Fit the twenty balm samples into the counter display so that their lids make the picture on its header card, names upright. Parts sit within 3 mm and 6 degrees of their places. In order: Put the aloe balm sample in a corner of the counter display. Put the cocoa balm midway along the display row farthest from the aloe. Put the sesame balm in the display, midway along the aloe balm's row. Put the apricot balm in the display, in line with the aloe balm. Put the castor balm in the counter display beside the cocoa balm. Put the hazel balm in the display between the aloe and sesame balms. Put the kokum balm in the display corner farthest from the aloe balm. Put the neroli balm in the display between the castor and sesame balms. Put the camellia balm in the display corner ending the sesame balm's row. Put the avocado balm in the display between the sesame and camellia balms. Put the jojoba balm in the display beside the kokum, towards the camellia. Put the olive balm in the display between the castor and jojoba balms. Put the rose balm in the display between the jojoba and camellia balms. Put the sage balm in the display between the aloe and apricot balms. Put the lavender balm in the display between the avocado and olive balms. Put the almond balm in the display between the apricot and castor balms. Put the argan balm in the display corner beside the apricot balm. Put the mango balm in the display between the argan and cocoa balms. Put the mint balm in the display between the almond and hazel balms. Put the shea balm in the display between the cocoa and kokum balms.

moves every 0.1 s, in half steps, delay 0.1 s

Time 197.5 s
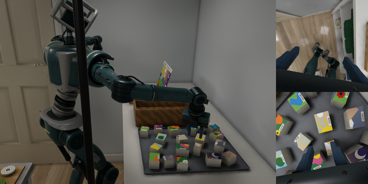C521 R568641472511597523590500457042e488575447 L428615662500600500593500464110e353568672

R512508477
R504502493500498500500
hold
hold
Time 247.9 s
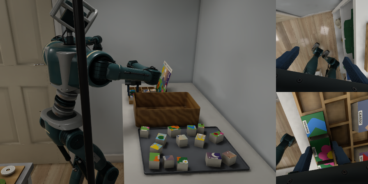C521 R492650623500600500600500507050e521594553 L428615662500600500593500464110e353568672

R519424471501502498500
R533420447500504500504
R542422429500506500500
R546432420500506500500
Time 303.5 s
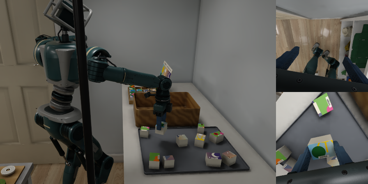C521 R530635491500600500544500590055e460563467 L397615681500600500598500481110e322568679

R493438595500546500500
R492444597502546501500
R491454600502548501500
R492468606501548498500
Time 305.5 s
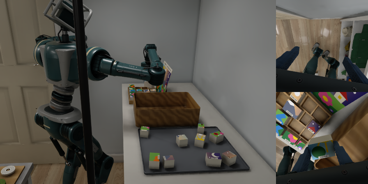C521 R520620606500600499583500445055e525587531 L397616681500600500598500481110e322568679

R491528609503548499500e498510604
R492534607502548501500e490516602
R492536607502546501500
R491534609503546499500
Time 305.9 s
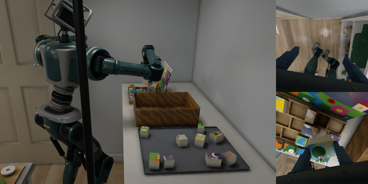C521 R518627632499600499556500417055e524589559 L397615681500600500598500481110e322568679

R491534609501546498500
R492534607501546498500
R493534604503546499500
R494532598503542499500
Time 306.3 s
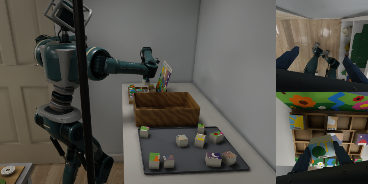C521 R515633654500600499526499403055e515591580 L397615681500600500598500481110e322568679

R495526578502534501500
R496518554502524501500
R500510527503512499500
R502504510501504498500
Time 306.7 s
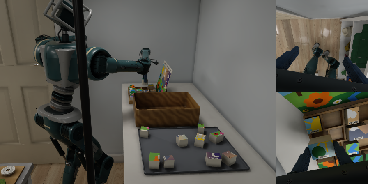C521 R514637666499600499508499400055e508590591 L397616681500600500598500481110e322568679

hold
hold
R500512500
R501524503502498501500
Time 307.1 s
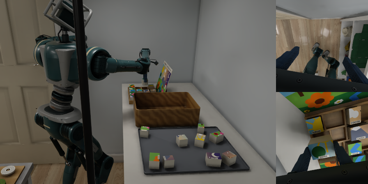C521 R514637667500600500507500400055e507590592 L397615681500600500598500481110e322568679

R501532503
R499532502
R500528500
R500524500
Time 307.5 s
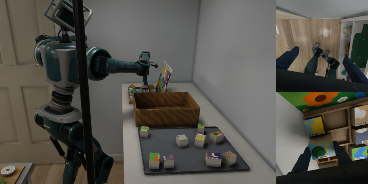C521 R514644667500600500508500400055e507592592 L397615681500600500598500481110e322568679

R501524498
R500526500
R500520500
R500512500
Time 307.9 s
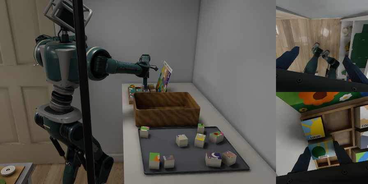C521 R515649667500600500508500400055e506595592 L397615681500600500598500481110e322568679

R500506500
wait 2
R500500500
hold
R500500500500500500509
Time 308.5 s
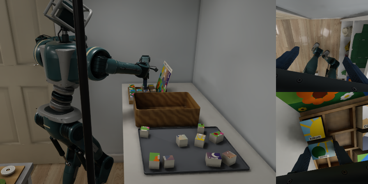C521 R514650667500600500508500400055e506595592 L397615681500600500598500481110e322568679

hold
hold
hold
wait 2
R499474497
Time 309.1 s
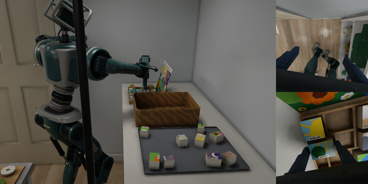C521 R514650667500600500508500400064e506595592 L397615681500600500598500481110e322568679

R499450488
R499438457
R497446425500498500490
R500456402
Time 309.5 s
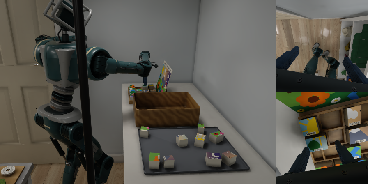C521 R514641661500600500508500400064e510593588 L397616681500600500598500481110e322568679

R502468392497498501500
R504472388497498501500
R508472390499498502500
R510472389499498502500
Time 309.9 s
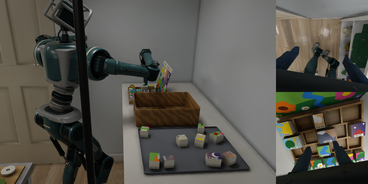C521 R515633639501600500510500400054e520593568 L397616681500600500598500481110e322568679

R512474390499496502500
R514474391
R518476391497498501500
R521480390497498501500
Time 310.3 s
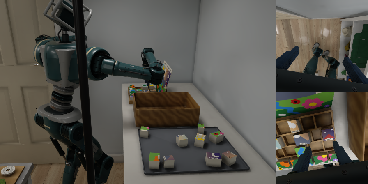C521 R518628616500600501512501401054e525590545 L397615681500600500598500481110e322568679

R524486389
R525494390500496500500
R527498391
R530500390
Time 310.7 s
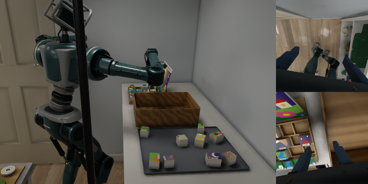C521 R524625590500600501514501401054e521582515 L397615681500600500598500481110e322568679

R532500391497498501500
R532500391497496501500
R531500393
R533498393500498500500
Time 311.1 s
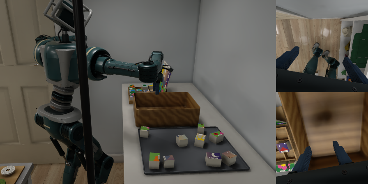C521 R529625570500600500516500401054e513573499 L397615681500600500598500481110e322568679

R535500393500498500500
R535500393500498500500e436462448
R535500393498496499500e438472454
R534500394
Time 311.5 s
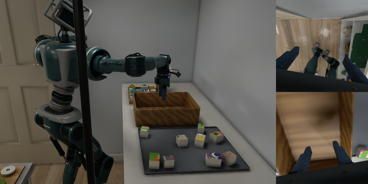C521 R537625547500600500517500401054e499562485 L397615681500600500598500481110e322568679

R535500393
R535500393500498500500
R535504393500496500500
R532518395e474500485
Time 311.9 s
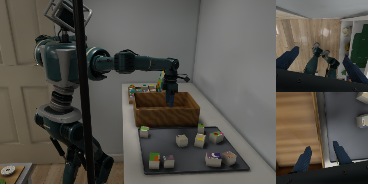C521 R544625525500600501519501402054e488557478 L397615681500600500598500481110e322568679

R530532399497498501500e485506490
R528544402498498499500e492508494
R526552406498496499500e498516495
R524552411
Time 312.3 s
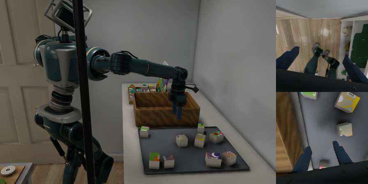C521 R551633503500600500520500402054e484558476 L397616681500600500598500481110e322568679

R521550417500498500500
R516540432500498500500
R511528452
R505514476
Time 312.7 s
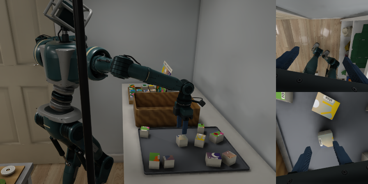C521 R555643487500600500523501403054e485562476 L397615681500600500598500481110e321568679

hold
hold
hold
R503516499
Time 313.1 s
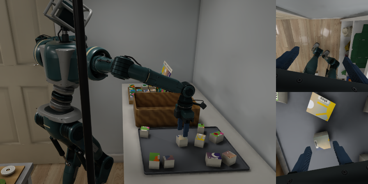C521 R555644486500600500523500403054e485562476 L397616681500600500598500481110e321568679

R504532500500502500500
R504540500
R502536501500502500495
R500524500
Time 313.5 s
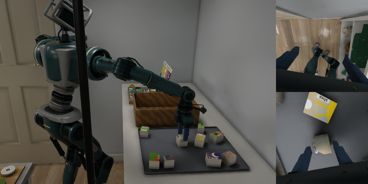C521 R556650486500600500522500402053e487564477 L397615681500600500598500481110e322568679

R498514499
R500506500
hold
hold
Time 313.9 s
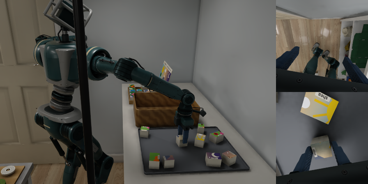C521 R556653485500600500521500402049e488565477 L397615681500600500598500481110e322568679

R500500500500500500490
hold
R500502500
hold
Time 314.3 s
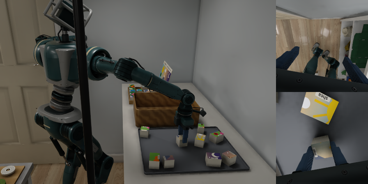C521 R556653485500600500521500402041e489565477 L397615681500600500598500481110e322568679

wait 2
R500474500
R498446504500498500500e482490491
R495418515498494499500e474480489
R492408534500488500500e475476492
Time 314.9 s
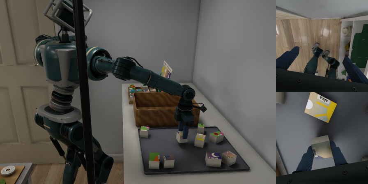C521 R555645486500600500522500402041e487563476 L397616681500600500598500481110e322568679

R486416560500482500500e482476496
R481434584500478500500
R479442597500474500500
R477446600502474501500
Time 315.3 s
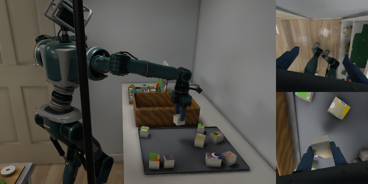C521 R552629500500600500535499406041e483558475 L397615681500600500598500481110e322568679

R476454602502474501500
R475464606500474500500
R474480607499474502500e536510518
R474492612502474501500e545522522
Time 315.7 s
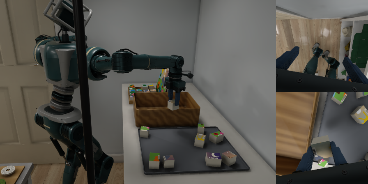C521 R547619522501600499553499415041e485556477 L397615681500600500598500481110e322568679

R474500612502474501500
R474502612502474501500
R474502612500474500500
R474500612500474500500
